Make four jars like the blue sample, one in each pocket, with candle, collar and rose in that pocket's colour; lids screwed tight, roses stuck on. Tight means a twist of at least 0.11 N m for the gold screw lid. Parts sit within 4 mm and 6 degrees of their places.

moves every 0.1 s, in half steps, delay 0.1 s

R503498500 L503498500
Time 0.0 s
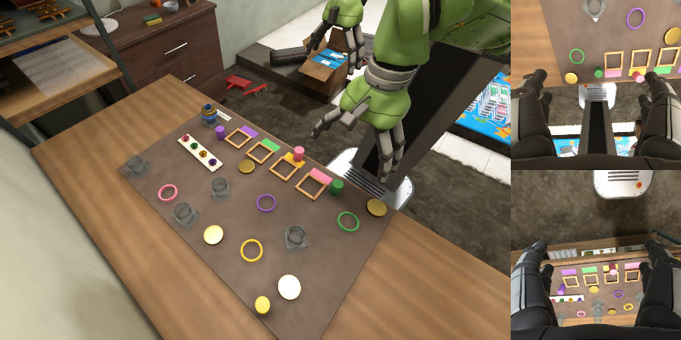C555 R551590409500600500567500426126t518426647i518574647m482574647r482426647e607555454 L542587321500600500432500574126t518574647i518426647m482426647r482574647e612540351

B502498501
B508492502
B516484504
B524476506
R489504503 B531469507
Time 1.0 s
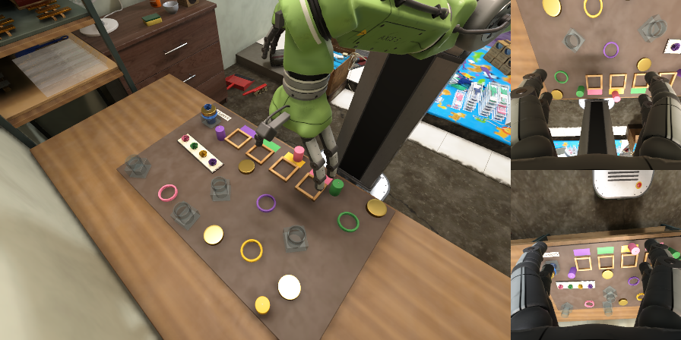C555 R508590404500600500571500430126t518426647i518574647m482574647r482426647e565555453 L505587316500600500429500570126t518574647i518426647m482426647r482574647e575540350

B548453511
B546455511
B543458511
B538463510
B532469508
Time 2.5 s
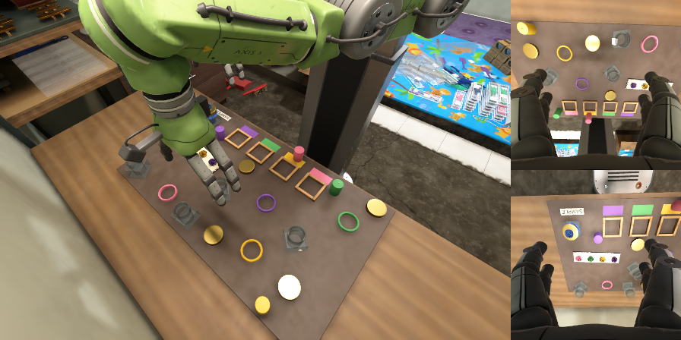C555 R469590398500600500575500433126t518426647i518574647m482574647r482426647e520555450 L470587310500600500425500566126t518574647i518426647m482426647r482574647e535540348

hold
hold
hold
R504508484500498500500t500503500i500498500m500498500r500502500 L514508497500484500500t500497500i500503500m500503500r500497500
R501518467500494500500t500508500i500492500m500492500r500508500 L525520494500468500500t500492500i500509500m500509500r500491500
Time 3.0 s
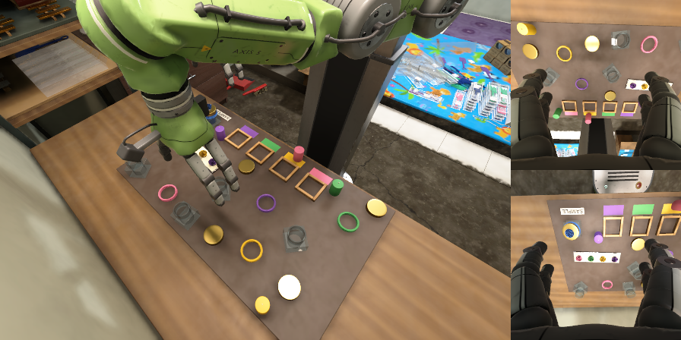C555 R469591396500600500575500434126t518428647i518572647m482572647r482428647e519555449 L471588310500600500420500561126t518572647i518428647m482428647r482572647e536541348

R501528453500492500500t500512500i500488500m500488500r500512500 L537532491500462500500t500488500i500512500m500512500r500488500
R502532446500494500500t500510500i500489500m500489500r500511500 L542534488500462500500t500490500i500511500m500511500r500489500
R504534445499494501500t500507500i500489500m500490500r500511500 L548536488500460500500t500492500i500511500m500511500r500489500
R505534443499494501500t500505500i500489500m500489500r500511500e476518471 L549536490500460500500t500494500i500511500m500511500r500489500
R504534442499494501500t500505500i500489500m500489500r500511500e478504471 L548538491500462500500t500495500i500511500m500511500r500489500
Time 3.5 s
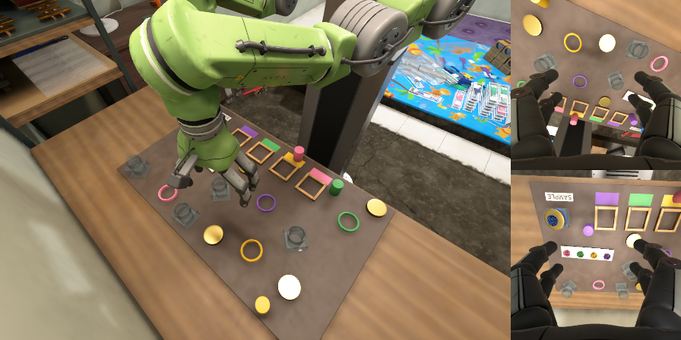C555 R469600382500600501579500439095t518443647i518553647m482554647r482447647e512562442 L482598307500600500404500529094t518557647i518447647m482447647r482553647e544550349

R504534442497494500500t500506500i500489500m500489500r500511500e478506468 L548538488500462500500t500494500i500511500m500511500r500489500e516520501
R502534441497492500500t500507500i500489500m500489500r500511500e488506480 L548538488500462500500t500493500i500511500m500511500r500489500e530532504
R502534441t500508500i500489500m500489500r500511500 L548536488500462500500t500492500i500511500m500511500r500489500
R502534441500494500500t500509500i500490500m500490500r500510500 L548538491500462500500t500491500i500510500m500510500r500490500
R502532441499492501500t500509500i500495500m500495500r500505500 L548536488500460500500t500491500i500505500m500505500r500495500
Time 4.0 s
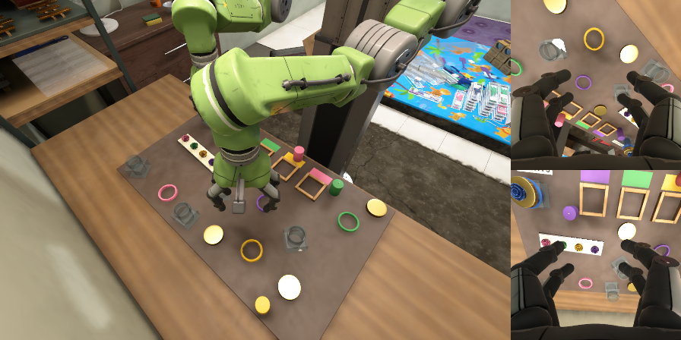C555 R469609366500600501583500444067t518455647i518538647m482538647r482462647e507563432 L494608303499600500400499494066t518545647i518463647m482463647r482537647e553559350

R504534442499492501500t500509500i500496500m500496500r500504500 L547538490500460500500t500491500i500503500m500503500r500496500
R504534442497494500500t500509500 L547538490499462499500t500500499r500499500
R502534443497494500500t500502499i500493499m500493499r500507499 L548538491500462497500t500498499i500508499m500508499r500493499
R501534442497494500500t500501500i500499500m500499500r500501500 L548536488500462500500t500497500i500501500m500501500r500499500
R501534442499494501500t500502500i500501500r500499500 L548536488500462500500t500495500
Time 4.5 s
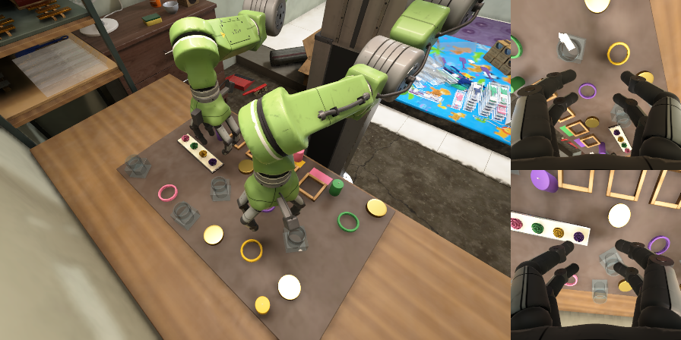C555 R470618352500600501586500448054t518462647i518533647m482533647r482467647e502566420 L505617300500600500407500462055t518539646i518468646m482468646r482533646e561567353

R502534441499494501500m500502500 L547536490500462500500t500498500i500501500m500501500r500499500
R502534441497494500500 L548536488500462500500t500498500i500499500m500499500r500501500
R502532443497492500500 L548536491500462500500
R501528453497492500500 L541530492499460499500r500502500
R500522463499494501500 L532522493499464499500
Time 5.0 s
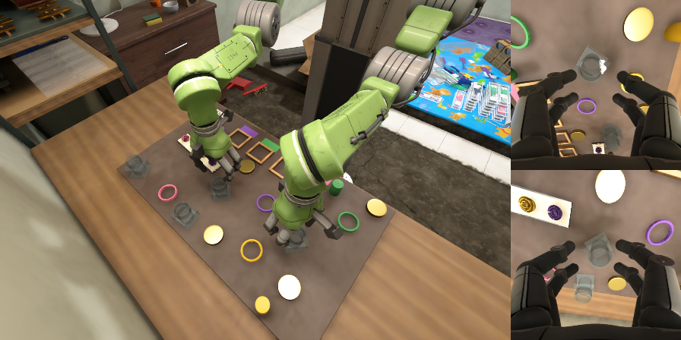C555 R470627336500600501589500454054t518465647i518535647m482535647r482465647e499567408 L517627297500600500426500432054t518535646i518466647m482466647r482534647e568572355

R500512480 L518512498500478500500i500499500m500499500
L507504501500492500500
hold
L500496503
hold
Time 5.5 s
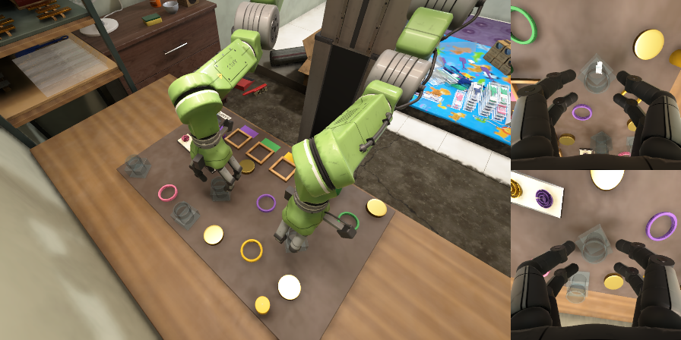C555 R470628333500600500589501455054t518465647i518535647m482535647r482465647e498566405 L520628296500600500434500425054t518535646i518465647m482465647r482535647e569573356

hold
hold
R500498503 L500498503
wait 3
R499520501t500505500i500495500m500495500r500505500 L499518501t500495500i500505500m500505500r500495500
R497538500 L496538501
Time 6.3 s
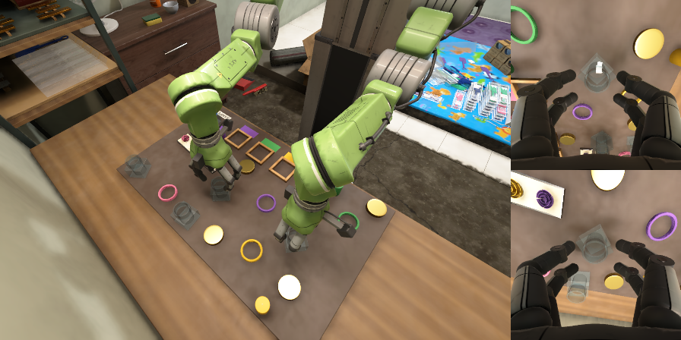C555 R470630334500600500589500455052t518466647i518534647m482534647r482466647e498567405 L519629296500600500433500425052t518534646i518466647m482466647r482534647e569574356

R496538501t500505500i500495500m500495500r500505500 L496538501t500495500i500505500m500505500r500495500
R499524501499500499500t500506500i500494500m500495500r500506500 L499524501t500495500i500505500m500505500r500495500
Rt500506500i500494500m500495500r500506500 L501510501t500495500i500505500m500505500r500495500
Rt500506500i500494500m500495500r500506500 L503502503t500495500i500505500m500505500r500495500
Rt500506500i500494500m500495500r500506500 Lt500495500i500505500m500505500r500495500
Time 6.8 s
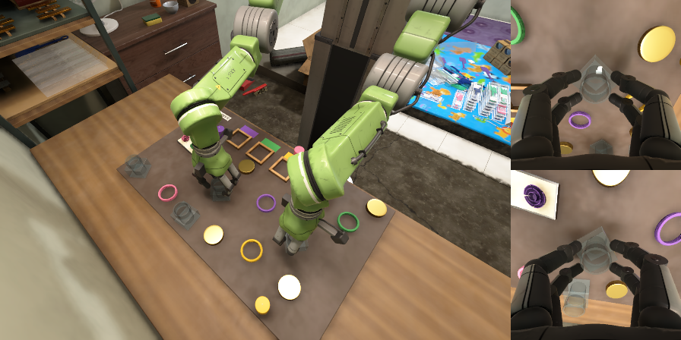C555 R469636333500600500589500455033t518476647i518525647m482526647r482475647e498568405 L519636296500600500433500425036t518526646i518474647m482474647r482526647e569575356

Rt500506500i500494500m500495500r500506500 Lt500495500i500505500m500505500r500495500
Rt500506500i500494500m500495500r500506500 Lt500495500i500505500m500505500r500495500
R500500500t500506500i500494500m500495500r500501500 Lt500495500i500505500m500505500r500495500
Rt500502499i500498499m500498499r500503499 Lt500501500i500501500m500505500r500495500
Rt500505498i500491497m500491497r500509497 Lt500497499i500507498m500506498r500494498
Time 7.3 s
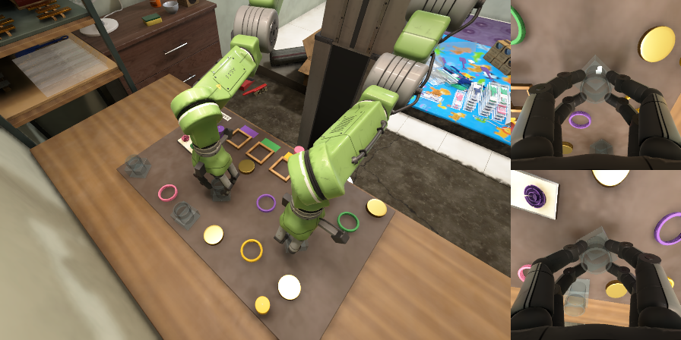C555 R469636333500600500589500455022t519482647i518520647m482522647r482479647e498568405 L519635296500600500433500425027t518521647i518478647m482479647r482521647e569575356

Rt500510496i500486494m500486495r500516494 Lt500492497i500513496m500512496r500488496
Ri500485494m500485495r500516494 Lt500491497
Rt500510496m500485495 Li500511496m500511496
Ri500485495 Lr500489496
Rm500485495r500516495
Ri500485494r500516494
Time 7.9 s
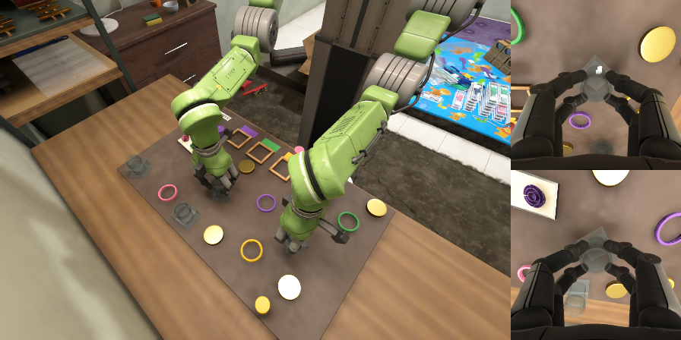C555 R469636333500600500589500455019t519483646i518518646m482520646r482481646e498568405 L519636296500600500433500425024t519520646i518480646m482481646r482520647e569575356

Rt499510496i500484494m500484494 L500494503
L503478508503510500500
Rr500517494 L507462518503520500500
L516460538504530501500i500512496m500511496r500488496
Re499510499 L526468562506536500500e513494515
L532480576507540501500t500491497i500513495m500513495r500486495e536498546
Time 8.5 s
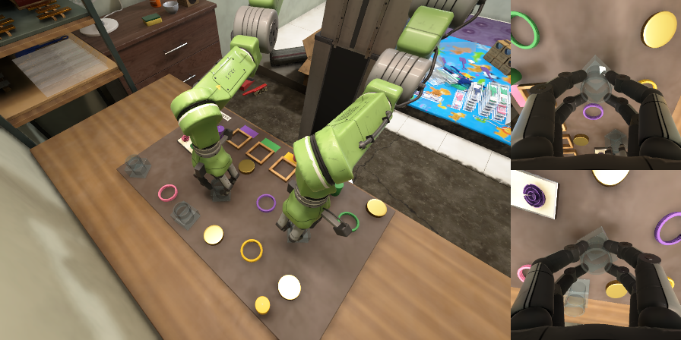C555 R469636333500600500589500455019t519483646i518518646m482520646r482481646e498569405 L523628306500600504418502443024t519520646i518480646m482481646r482520647e572574360

L532490582506540503500t500490496i500515494m500514494r500484494
L533498583506540503500t500489496i500516494m500515494
L533502580507540501500m500514495r500484494
L533504580509540503500
L532508579507538504500
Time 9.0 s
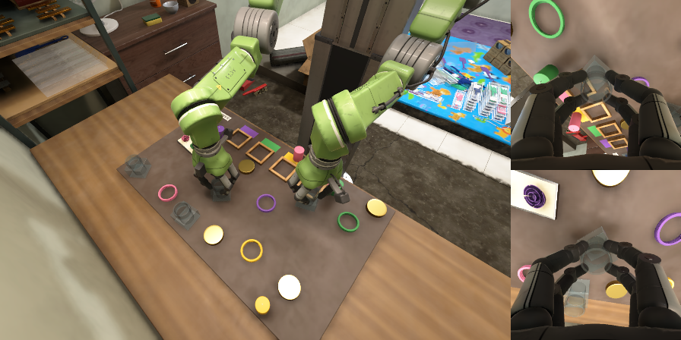C555 R469636333500600500589500455019t519483646i518518646m482520646r482481646e498569405 L532628327499600509403502476023t519519646i518481646m482482646r482520646e584574375

L528510569507538504500
L520510554507536504500
L512506531506524503500
hold
hold
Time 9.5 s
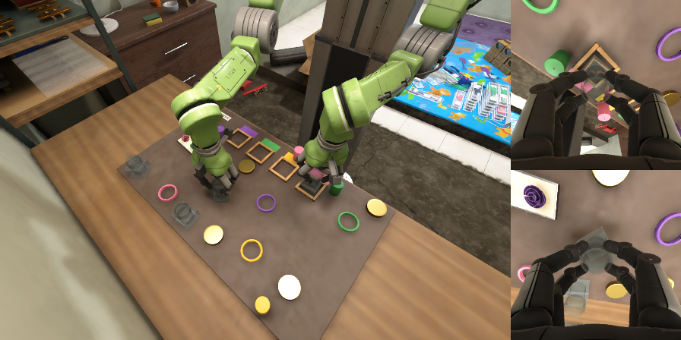C555 R469636333500600500589500455019t519483646i518518646m482520646r482481646e498569405 L535630336499599513400500497023t519519646i518481646m482482646r482520646e591573381

hold
hold
R507478513500508500500 L501506501500502500500
R516460524500520497500 L500514500499504501500
R529458542501528496500 L500512494
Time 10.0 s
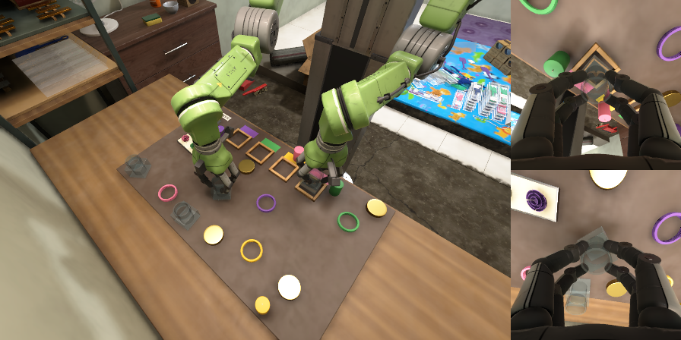C555 R471631336502600500585499447019t519483646i518518646m482520646r482481646e499569407 L535632336499599513400499499023t519519646i518481646m482482646r482520646e591574381

R542464560501534493500 L503504489
R552474573501536493500 L503502494493500499500
R556480577503536494500 L500504506484500499500
R557488579504536493500 L500506511480500497500
R557494576504536493500 L502506510482500499500
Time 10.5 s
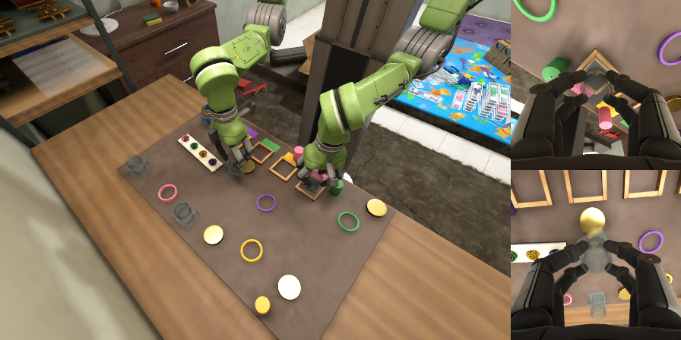C555 R484625353506600499566495425019t519483646i518518646m482520646r482481646e506573425 L535634336500600505400500499023t519519646i518481646m482482646r482519646e593574383

R557504576506536491500 L500510508489500500500
R555512573507536493500 L500512508
R545522563507536493500
R533526546506534494500
R520518525504522496500
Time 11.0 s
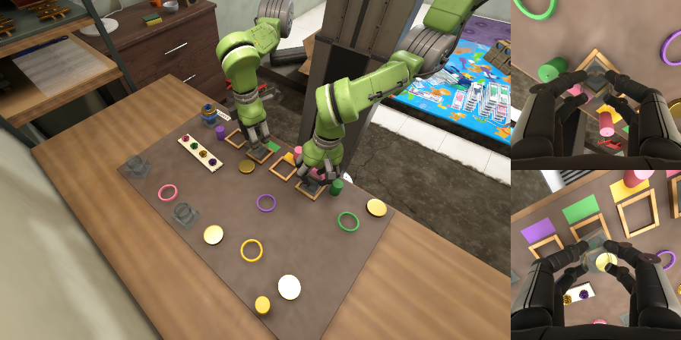C555 R497630370512599501536496407019t519483646i518518646m482520646r482481646e512576442 L535636337500600500400500500023t519519646i518481646m482482646r482519646e596575384

R507506510 Lt499489496i501515494m501513495r501485494
Li501515494m501513495r501485494
Li501515494m501514495r501485495
Li501516494m501514495r501485495
Li501516494m501514495r501485495
L500500503i501515494m501514495r501485494
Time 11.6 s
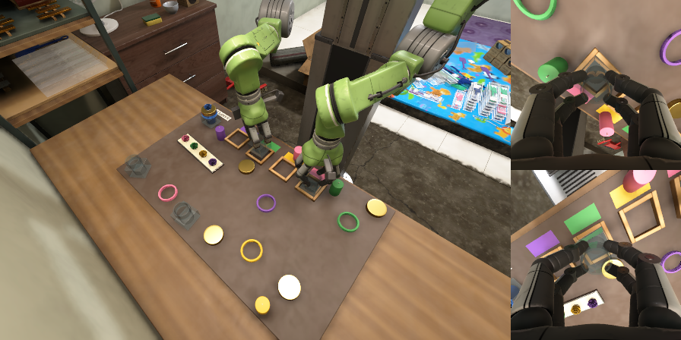C555 R497630371513599501535497406019t519483646i518518646m482520646r482481646e513577443 L535636337500600500400500500023t519519646i518481646m482481646r482519646e596575384

Lt499489496i501515494m501514495r501485494
L501500501i502515494m502514495r502485494
Li502516495m502514495r502485495
Li502515495m502514495r502485495
Li502515495m502514495r502485495
R501504501 Lt499495498i501508498m501507498r501492498
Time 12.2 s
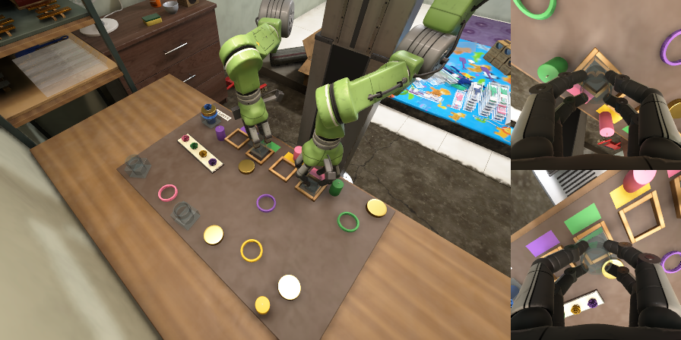C555 R497630371513599501535497406019t519483646i518518646m482520646r482481646e513577443 L535636337500600500400500499023t519519646i518480646m482481646r482519646e596575384

R501512499 Lt500501500i500501500m500501500r500499500
R497514497 L501498501i500499500m500499500r500501500
R487508499 Lt500501500i500499500m500499500r500501500
R489502500499500504500 Lt500502500i500498500m500498500r500502500
R499502501497500511500 Lt500503500i500498500m500497500r500502500
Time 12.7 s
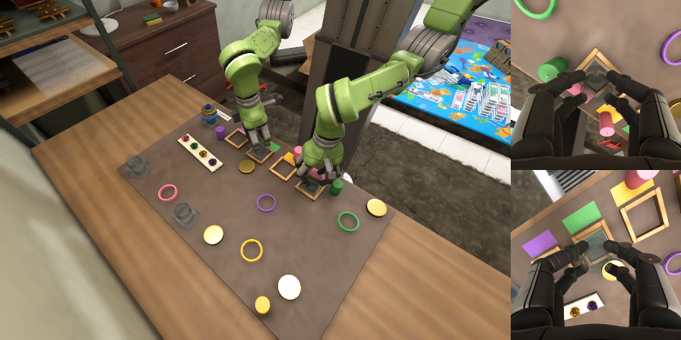C555 R496633370512599501535497406019t519483646i518518646m482520646r482481646e513577442 L535636337500600500400500499028t519522646i518478647m482479646r482522647e596575384

R507504501497500517500 L501490501t500509500i500491500m500490500r500509500
R509506503499500518500 L501476501500502500500t500510500i500490500m500489500r500513499
R509508503499500516500 L507464501500510500500r500510500
R509512503 L521460501500526500500r500504500
R506510503 L540468500500536500500t499501500
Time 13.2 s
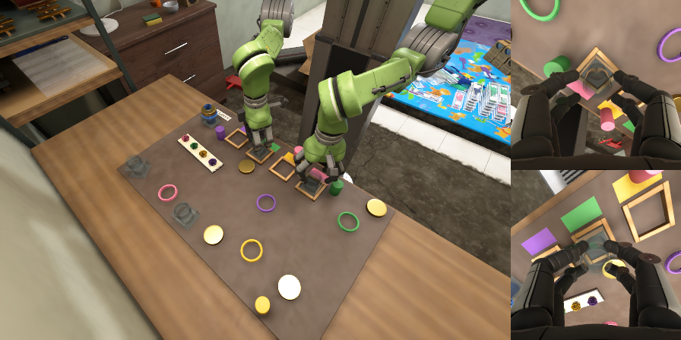C555 R498635370501600500535500406019t519483646i518518646m482520646r482481647e513578445 L537629337500600500400500508049t519532646i518468647m482468646r482534646e597573385

L552482498500540500500i500499500
R501500501 L558496498500540500500
Re500498500 L562508499500540500500e517498539
Re500496500 L557514499499540499500e512510537
L544518498499542499500e506506528
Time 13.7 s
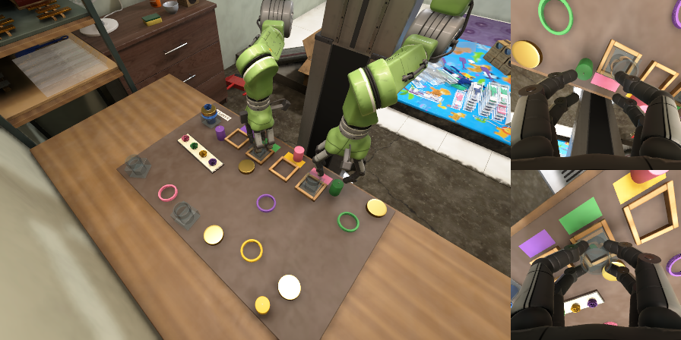C555 R498636370500600500535500406019t519483646i518518646m482520646r482481646e513578446 L551628336499600501408499540049t518533646i518467647m482467646r482533646e602571395

L527514498499552499500e502498518
L513508501500568500500e500492508
L504502501500562500500e501496501
L500500500500534500500
Re500510500 Le499500499
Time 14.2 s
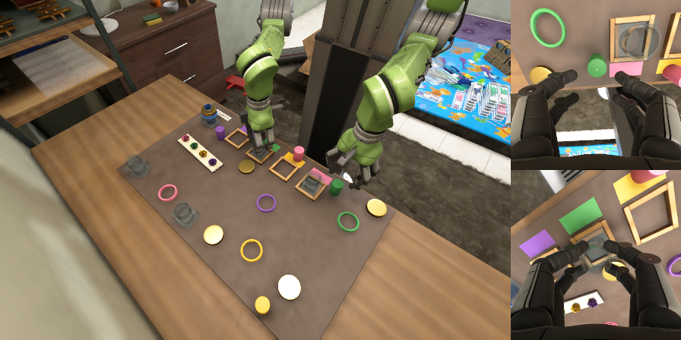C555 R498636370500600500535500406019t519483646i518518646m482520646r482481646e513578446 L556631336500600500438499578049t518533646i518467647m482467646r482533646e602570398

L500498500
hold
hold
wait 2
R500500500
hold
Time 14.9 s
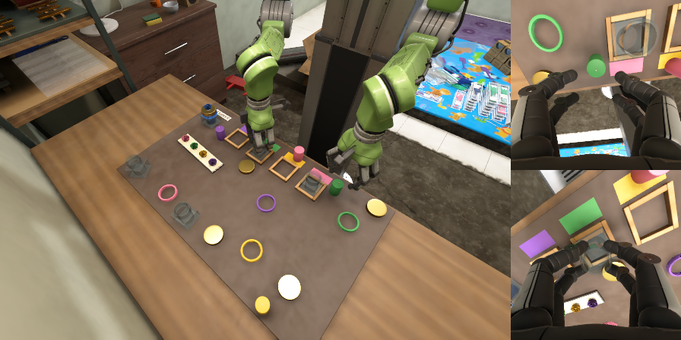C555 R498636370500600500535500406019t519483646i518518646m482520646r482481646e513579446 L556631336499600500439499579049t518533646i518467647m482467646r482533646e602570397

hold
Rt500508497i501488496m501488496r501512496 L499522501t500498500i500503500m500503500r500498500
R500498500t500503499i500496499m500496499r500504499 L499542501t500496500i500505500m500505500r500495500
Rt500499500i500501500m500501500r500499500 L499540501499500499500t500496500i500505500
Rt500499500i500501500m500501500r500499500 L500524500t500496500i500505500m500505500r500495500
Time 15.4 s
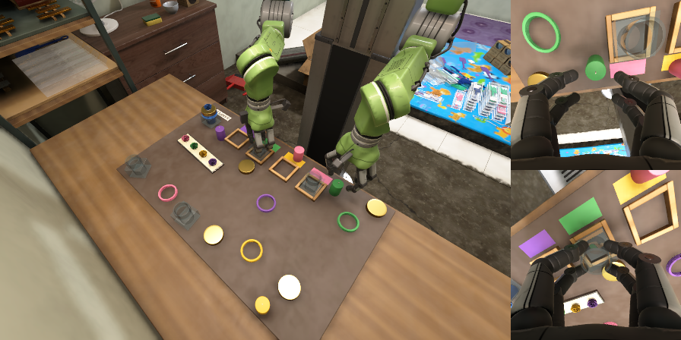C555 R498636370500600500535500406020t519483646i518519647m482521646r482480647e513579445 L555636336500600500439500579044t518530646i518470647m482470646r482530646e602572397

Rt500498500i500501500m500501500r500499500 L500512500500500500500t500496500i500505500m500505500r500495500
R500494500t500498500i500502500m500502500r500498500 Lt500496500i500505500m500505500r500495500
R494472500500496500500t500493500i500506500m500506500r500495500 Lt500496500i500505500m500505500r500495500
R484450499500492500500t499486500i500513500m500512500r500488500 Lt500496500i500505500m500505500r500495500
R458442495500486500500t499486500i500516499m500512500r500488500 Lt500496500i500505500m500505500r500495500
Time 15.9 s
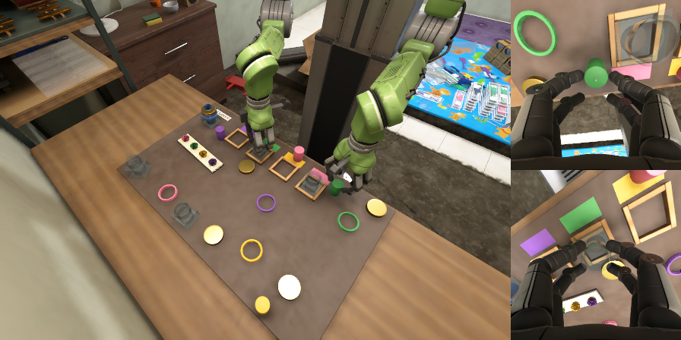C555 R496630370500600500538500407037t519473647i518526647m482528647r482474647e513577445 L555639336500600500439500579030t518523646i518478647m482478646r482522646e602572397

R431448491500484500500t500491500i500510500m500507500 Lt500501500i500501500m500505500r500495500
R409460484500482500500t500497500i500503500 Lm500505500r500495500
R399476483501482501500 Lm500505500r500495500
R394488483501482501500 Lm500505500r500495500
R392494484501482501500 Lm500505500r500495500
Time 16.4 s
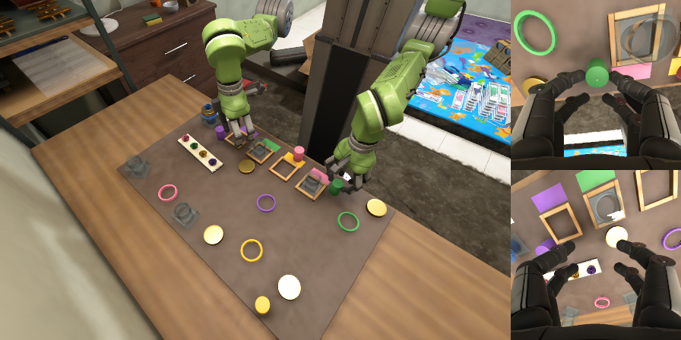C555 R473621366501600500552500414054t518465647i518535647m482535647r482465647e508573433 L555639336500600500439500579030t518524646i518478647m482486647r482515646e602572397

R392498484499482501500 Lm500505500r500495500
R394500483499482501500 Lm500505500r500495500
R394504483500484503500 Lm500505500r500495500
R394508483500484503500 Lm500505500r500495500
R395510484500482503500 Lm500505500r500495500
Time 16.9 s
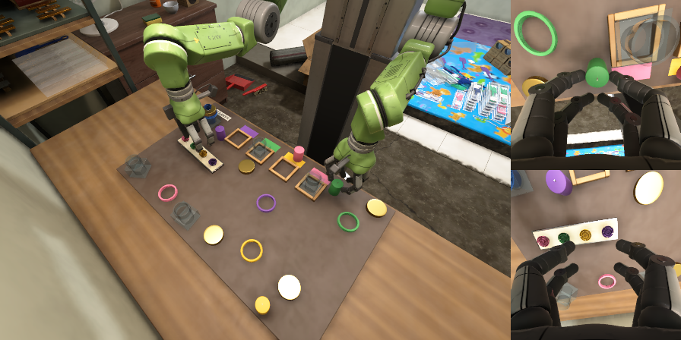C555 R447622362501600500563500422054t518465647i518535647m482535647r482465647e494569420 L555639336500600500439500579030t518524646i518478647m482492647r482509647e602572397

R397510483499482501500 Lt500497499i500505498m500504498r500497498
R395512481499482501500 Lt500492498i500512496m500510495r500490495
R394514483499482501500 Lt500488497i500518494m500515492r500485492
R397516483499482504500 Lm500515492r500484492
R399516483499482504500 Lt500489496
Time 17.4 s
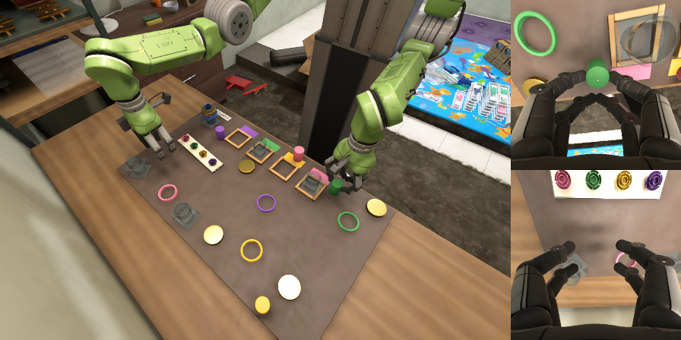C555 R417626357501600501576499435054t518465647i518535647m482535647r482465647e474562408 L555639336500600500439500579026t518523646i518481646m482495646r482506646e602572397

R412514484499482501500
R431510488499484501500
R462506493497490503500
hold
hold
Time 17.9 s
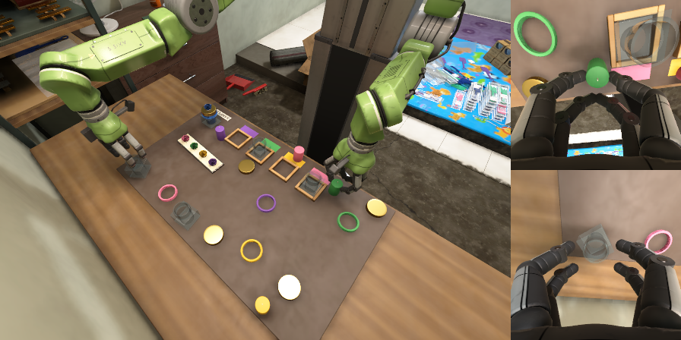C555 R401629355501600500583499444054t518465647i518535647m482535647r482465647e461553402 L555639336500600500439500579026t518522646i518481646m482495646r482506646e602572397

hold
hold
hold
R501498499
R503498500 L500498500
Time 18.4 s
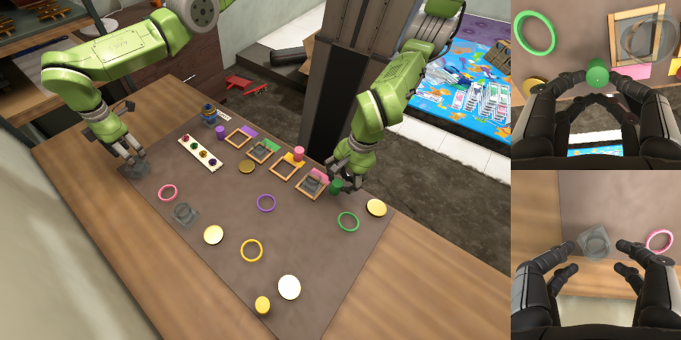C555 R401628355500600500583500444054t518465647i518535647m482535647r482465647e461553402 L555639336500600500439500579026t518522646i518481646m482495646r482506646e602572397

hold
R504498501
L503500500
hold
R501510501t500505500i500495500m500495500r500505500 L500486500
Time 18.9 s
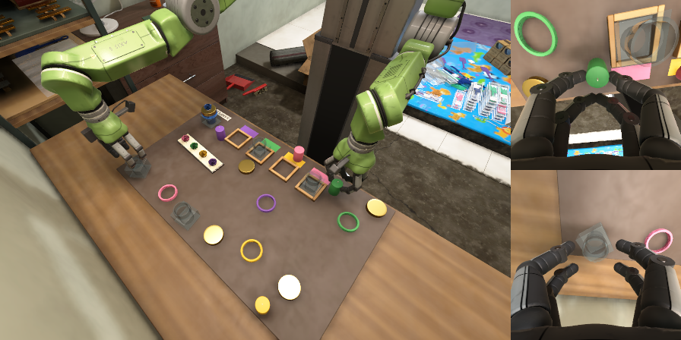C555 R402628355500600500583500444054t518465647i518535647m482535647r482465647e462553402 L555639336500600500439500579026t518522646i518481646m482495646r482506646e602572397

R501530501e493492493 L497458503
R501538504t500505500i500495500m500495500r500506500 L489434509
R500528503t500505500i500495500m500495500r500506500 L479420519
R503516503t500505500i500495500m500495500r500506500 L461422532
R501504501501500501500t500505500i500495500m500495500r500506500 L442432542
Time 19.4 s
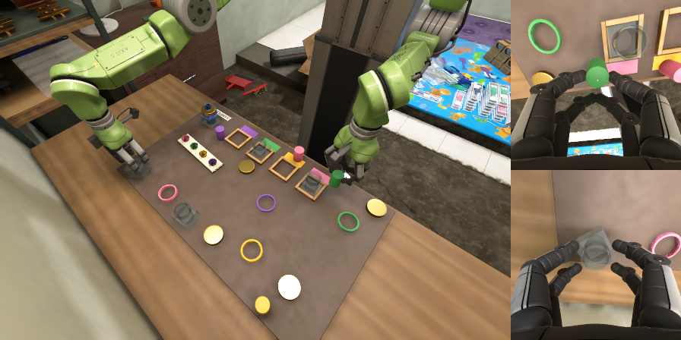C555 R402636355501600500583499444038t518473647i518528647m482527647r482473647e460552401 L550622339500600500439500579026t518522646i518481646m482495646r482506646e604568395

Rt500505500i500495500m500495500r500506500 L428450550
Rt500505500i500495500m500495500r500506500 L419468555
Rt500505500i500495500m500495500r500506500 L414484559
Rt500505500i500495500m500495500r500506500 L413494560
Rt500500499i500499500m500495500r500503500 L413502560
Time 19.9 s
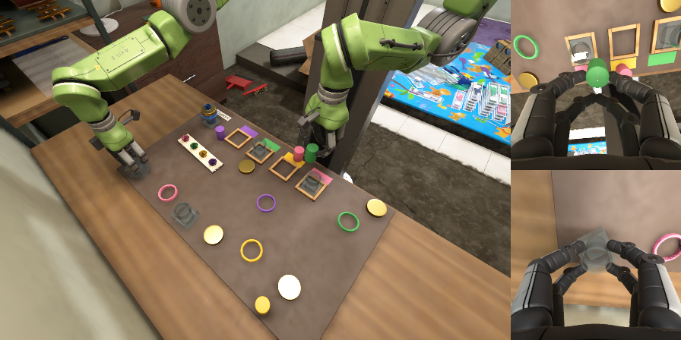C555 R402636355500600501583500444026t518480647i518522647m482521647r482481647e460552401 L529615353501600499439501579026t518522646i518481646m482495646r482506646e599568382

Rt500503498i500495498m500495498r500505498 L413508560
Rt500508497i500488496m500489496r500512495 L416514560
Rt500509498i500487496m500489496r500513495 L417520559
L423520553
L434518545
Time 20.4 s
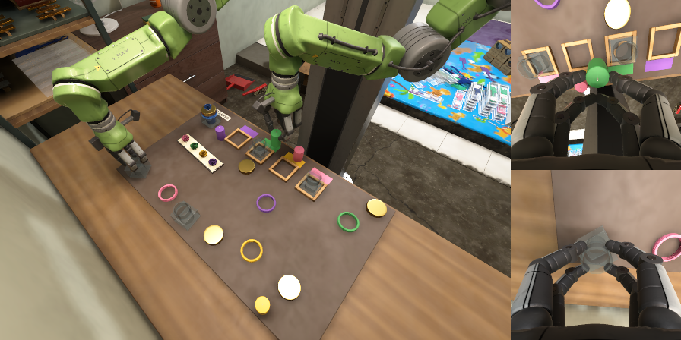C555 R401636355500600500583500444023t519481646i518520646m482520646r482482647e460552401 L507619369501600500439501579026t518522646i518481646m482495646r482506646e582572376

R504498501m500489496 L456514530
L482508513
L497502503
hold
hold
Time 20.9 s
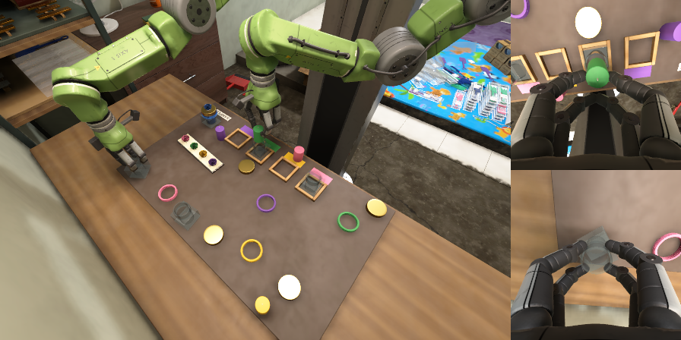C555 R402636355500600500583500444023t519481646i518520646m482519646r482482647e460552401 L501620373500600500439500579026t518522646i518481646m482495646r482506646e576573376

hold
hold
R503496503
hold
hold
hold
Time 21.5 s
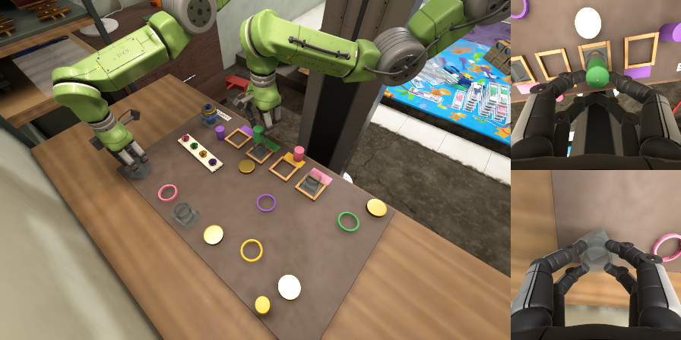C555 R402636355500600500583500444023t519481646i518520646m482519646r482482647e460552401 L501621373500600500439500579026t518522646i518481646m482495646r482506646e577573376

L506510500
L508522500
L506530500
L503534500
L503536500
